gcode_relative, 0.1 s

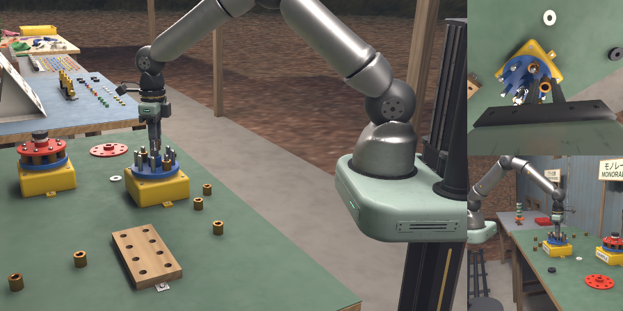R 617 -149 130, 0 0 -100, -15 -99 0, 23. Base. Camera 434 1013 527, -3 -94 -35, -100 3 0

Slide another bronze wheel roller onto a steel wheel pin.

G91 G1 X0.0 Y0.0 Z-9.7 A0.0 B0.0 C0.0 S0.0
